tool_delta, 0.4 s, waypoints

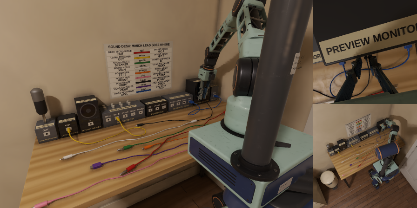R 297 362 1065, -8 98 16, 88 0 47, 22. Base. Camera 437, -1 36 93, 100 2 0

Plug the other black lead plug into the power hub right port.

R479428471505501475500 B500500500
